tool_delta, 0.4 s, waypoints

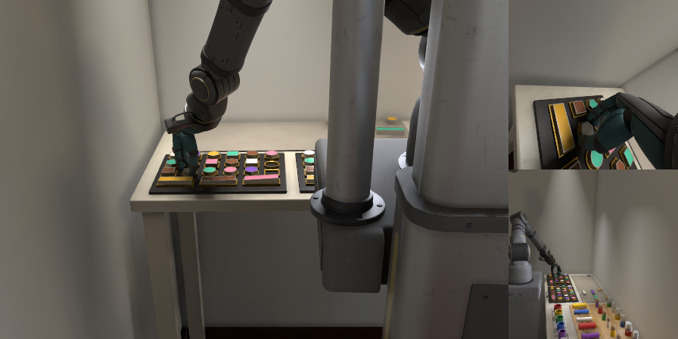R -133 405 896, 0 100 0, -51 0 86, 27, tips 13 19 104, 18 59 106, 4 59 106. Base. Camera 430, -1 42 91, 100 2 0

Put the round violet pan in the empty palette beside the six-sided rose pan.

R494510478500500500501t500499500i499501500m500502500 B500500500
